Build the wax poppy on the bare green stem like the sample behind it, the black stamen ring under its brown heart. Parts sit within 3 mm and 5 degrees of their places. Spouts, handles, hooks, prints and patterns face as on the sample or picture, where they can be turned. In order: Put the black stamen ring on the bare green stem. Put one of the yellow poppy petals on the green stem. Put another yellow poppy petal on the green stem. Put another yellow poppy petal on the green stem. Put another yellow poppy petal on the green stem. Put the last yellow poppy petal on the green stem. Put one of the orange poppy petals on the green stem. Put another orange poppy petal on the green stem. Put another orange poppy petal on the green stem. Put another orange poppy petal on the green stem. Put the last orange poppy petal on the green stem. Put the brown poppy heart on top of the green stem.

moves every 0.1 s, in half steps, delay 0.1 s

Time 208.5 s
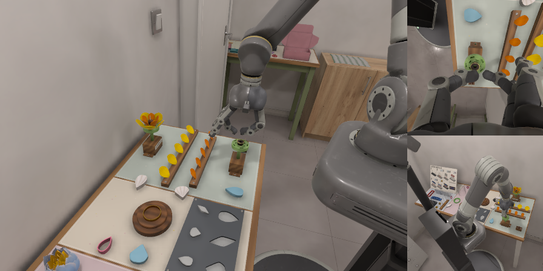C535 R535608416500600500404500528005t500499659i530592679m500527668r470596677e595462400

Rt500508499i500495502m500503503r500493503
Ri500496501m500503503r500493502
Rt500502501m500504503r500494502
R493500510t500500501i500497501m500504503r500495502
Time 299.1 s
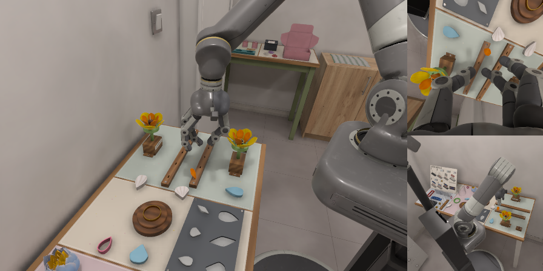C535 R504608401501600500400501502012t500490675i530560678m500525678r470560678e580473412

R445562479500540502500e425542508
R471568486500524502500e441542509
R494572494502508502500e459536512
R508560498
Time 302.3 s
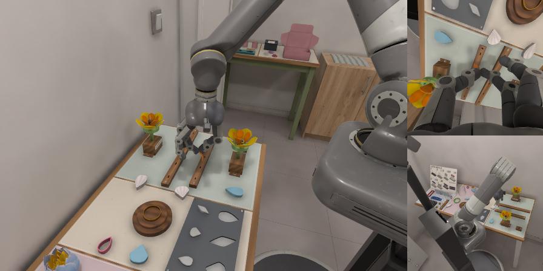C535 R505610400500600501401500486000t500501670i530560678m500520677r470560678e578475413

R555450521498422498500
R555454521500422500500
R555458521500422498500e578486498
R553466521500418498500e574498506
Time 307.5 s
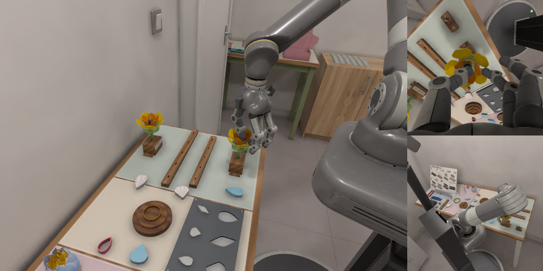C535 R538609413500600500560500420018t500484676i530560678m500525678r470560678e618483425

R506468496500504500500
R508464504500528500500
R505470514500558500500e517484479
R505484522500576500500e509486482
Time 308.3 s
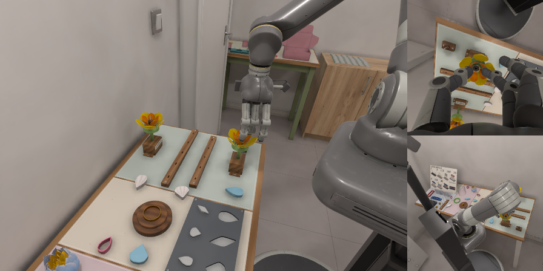C535 R540602418500600500490500401018t500483676i530560678m500525678r470560678e622476417

R506500528500592500500e491484483
R506502528500592500500e489484485
R507502526500590500500e487486485
R507500526500590500500e487486485
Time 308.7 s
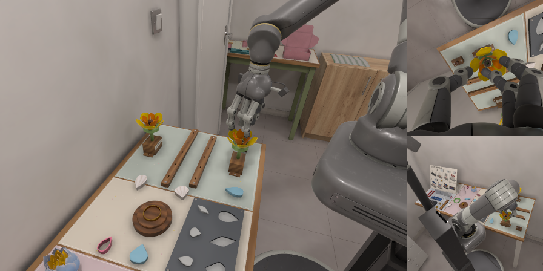C535 R542602424500600500427500432018t500483676i530560678m500525678r470560678e620473414

R507502526500590500500e485486485
R506504528500590500500e483488489
R506504530500590500500e482490491
R506506530500590500500e482492493
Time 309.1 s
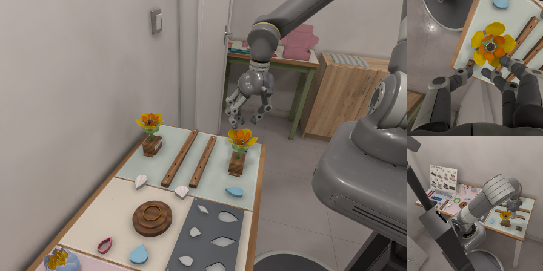C535 R543602431500600500400500495018t500483676i530560678m500525678r470560678e617470411

R508512533502590500500e480496497
R508524536500588500500e479504509
R510538543500580500500e479514523
R510558541500552500500e480530539
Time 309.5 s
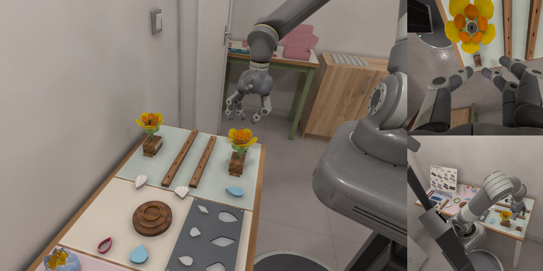C535 R545606438500600500421500561018t500483676i530560678m500525678r470560678e612470411

R508574533502522500500e481542551
R505578518
R502572506
R500556498
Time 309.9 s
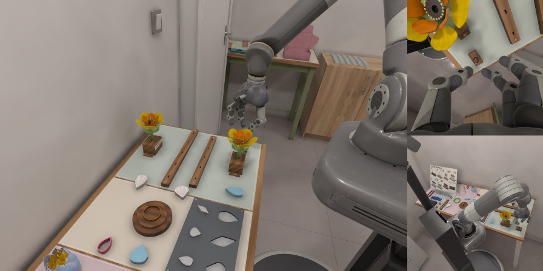C535 R547621445500600499439501579018t500483676i530560678m500525678r470560678e608478421

R498538498
R500526498
R500516500500500500500
R500510500
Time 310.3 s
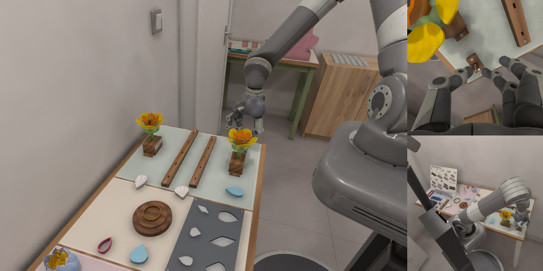C535 R547631445500600500438500578018t500483676i530560678m500525678r470560678e603484427

R500506500
hold
hold
Rt500508498m500494501
Rm500489497
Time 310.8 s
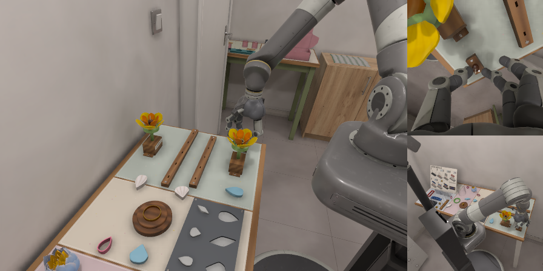C535 R547632445500600500438500579018t500483676i530560678m500525678r470560678e603484427

Rm500489496
Rm500489496
Rm500489495
Rt500502499m500489495
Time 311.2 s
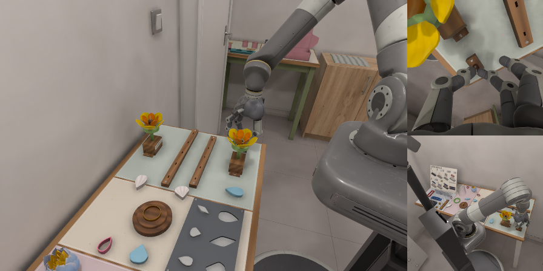C535 R547632445500600500438500579000t500490674i530560678m500514675r470560678e603484427

Rt500503498m500489495
Rt500504498
Rt500506498m500490495
Rt500507498m500490495
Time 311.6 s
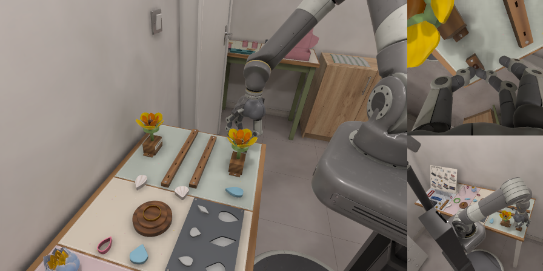C535 R547632445500600500438500579000t500489675i530560678m500510674r470560678e603484427

Rt500508497
hold
R500498500
R500484500
R500466500
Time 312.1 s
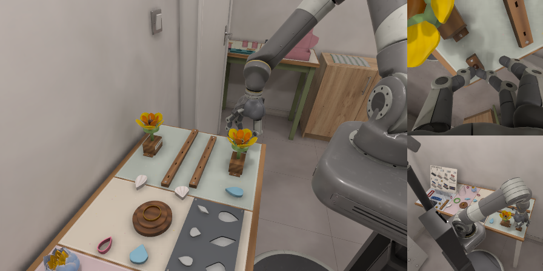C535 R547632445500600500438500579000t500490675i530560678m500511674r470560678e603483426

R502452498
R500440496e526468467
R495424486e526460455
R488410471e519450441
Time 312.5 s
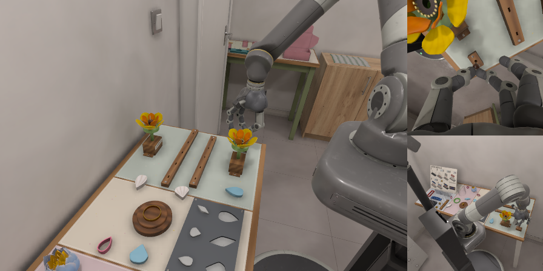C535 R547622445500600500438500579000t500490675i530560678m500511674r470560678e607478421

R484406457e512446431
R481412447e508448426
R476426433e500454428
R470444420e490462433
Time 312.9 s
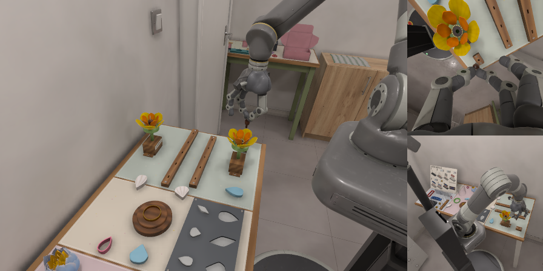C535 R543602436500600501438499579000t500490675i530560678m500511674r470560678e610466406

R467478414e480476455
R468508420e475490483
R481526451e477502509
R493532482
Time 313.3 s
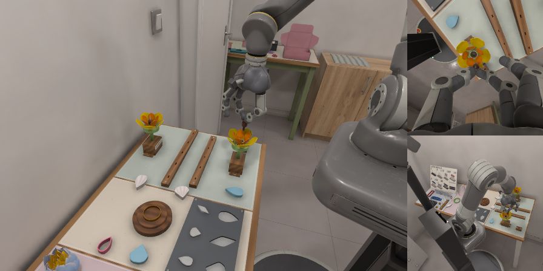C535 R536596417501600501438500579000t500490675i530560678m500511674r470560678e604460396

R498524496
R500512500
hold
hold
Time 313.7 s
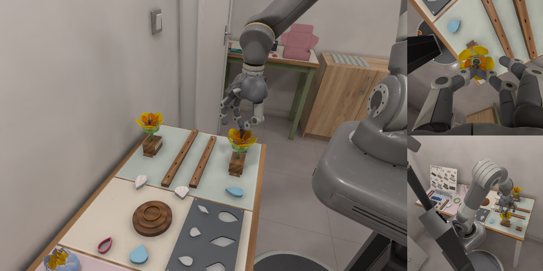C535 R536601416500600500438500579000t500490675i530560678m500511674r470560678e603461399

R500500500
hold
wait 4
R500506502496500498500
R498510504494500494500
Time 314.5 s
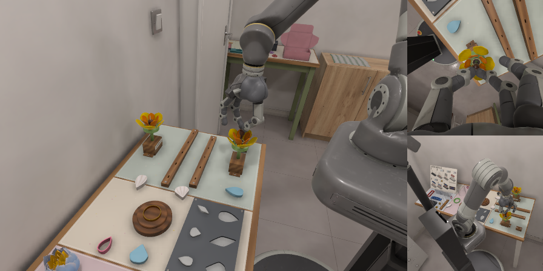C535 R536601416500600500438500579000t500490675i530560678m500511674r470560678e603461399

R498512504496500496500
R500512500
R502510498500500500500
R500510500
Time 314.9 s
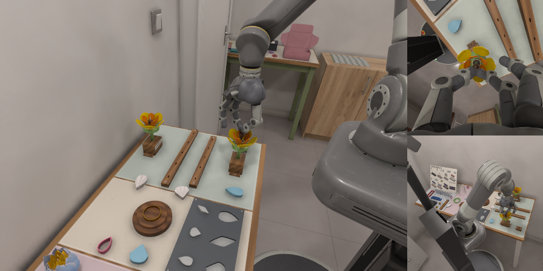C535 R536604416503600497438504579000t500490675i530560678m500511674r470560678e601464404

R500510500
R502510498
R502510498
R500510500
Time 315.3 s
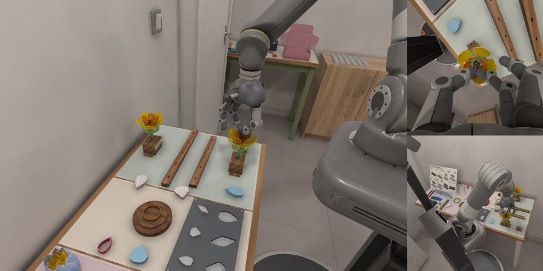C535 R536606416503600497438505579000t500490674i530560678m500511674r470560678e600465405

R500510500
R500508500
R500508500
R500510502
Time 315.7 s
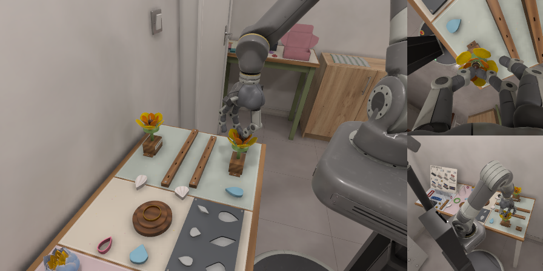C535 R536608416503600497438504579000t500490674i530560678m500511673r470560678e599466406

R500512502
R500510500
R500508498t500502499
Rt500503499
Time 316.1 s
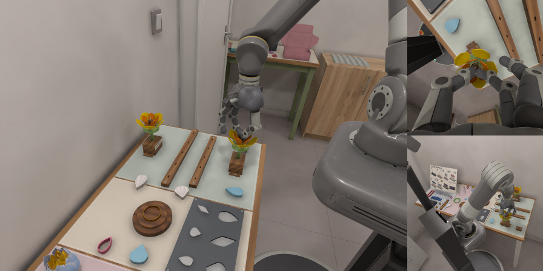C535 R535609416503600497438504579000t500490674i530560678m500510673r470560678e599467407

R502500500t500504498
R502496500t500506498
Rt500507497
Rt500509497
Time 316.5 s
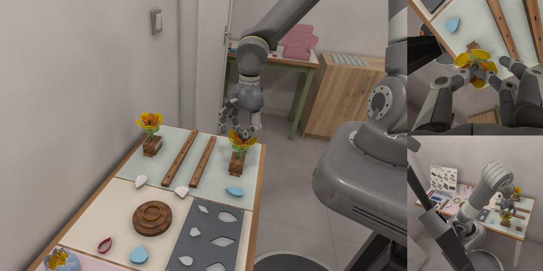C535 R536609416503600497438504579000t500489675i530560678m500510673r470560678e599466407

hold
hold
hold
Rt500499500m500507501
Rt500498500m500506500
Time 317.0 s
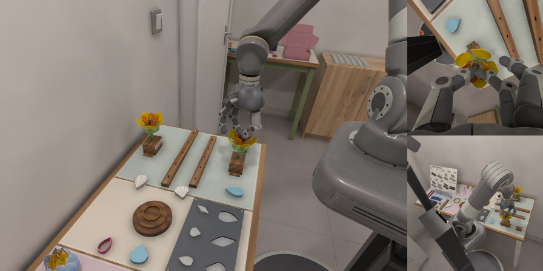C535 R536609416503600497438504579000t500490675i530560678m500510673r470560678e599466407

hold
Rm500507500
Rm500503503
Rt500501500m500498502
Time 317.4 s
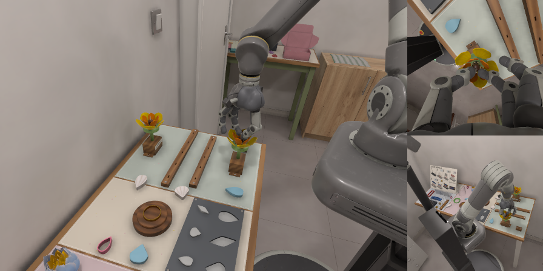C535 R536609416503600497438504579006t500488675i530560678m500518674r470560678e599466407

Rm500495501
Rm500497501
Rm500499502
Rm500501502
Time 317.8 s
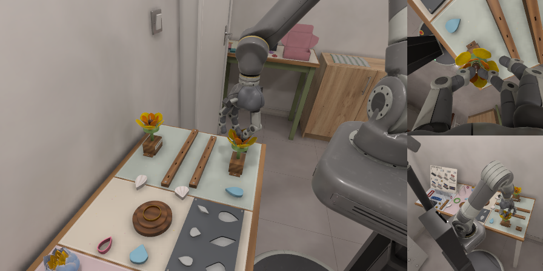C535 R536609416503600497438504579003t500489675i530560678m500516676r470560678e599466407

Rm500501502
hold
R500496500
R500484500
R500472500
R502460500e521486477
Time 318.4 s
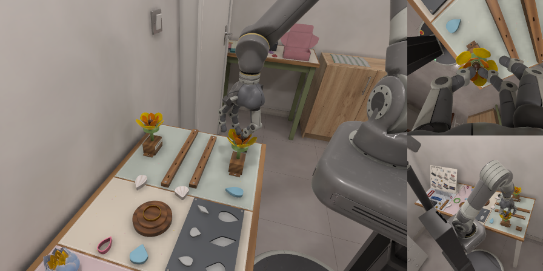C535 R536605416503600497438504579004t500489675i530560678m500517678r470560678e600465404

R502452498
R508446498500500502500
R512440497502500502500
R514444495502500502500
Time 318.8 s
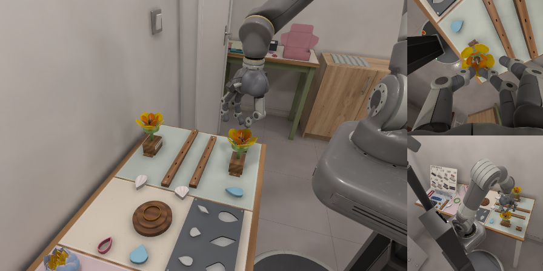C535 R537595416502600498438503579004t500489675i530560678m500517678r470560678e605461397

R512454495502500502500e508474430
R510460499
R510466499500500500500
R508474498500500500500
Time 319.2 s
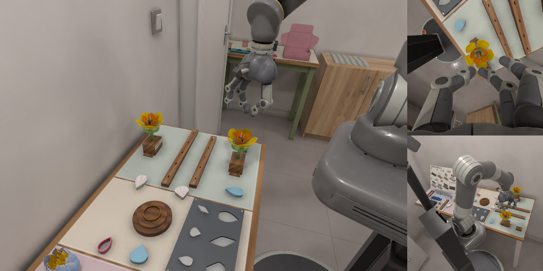C535 R540584415500600500438501578004t500489675i530560678m500517678r470560678e608454379

R506482498
R504490498500500500500
hold
hold
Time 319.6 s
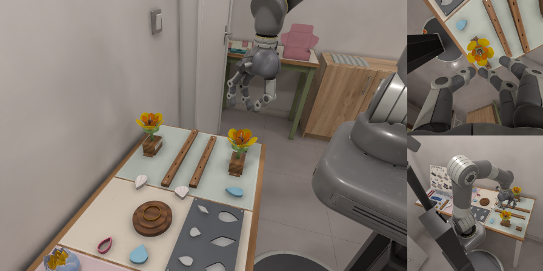C535 R541581415500600500438500578004t500489675i530560678m500517678r470560678e609453376

hold
hold
hold
hold
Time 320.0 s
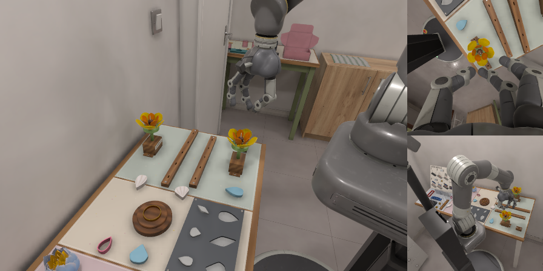C535 R541581415500600500438500578004t500489675i530560678m500517678r470560678e609453376

hold
hold
hold
hold
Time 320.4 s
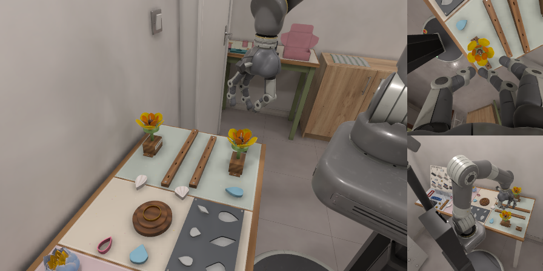C535 R540581415500600500438500578004t500489675i530560678m500517678r470560678e609453376

done
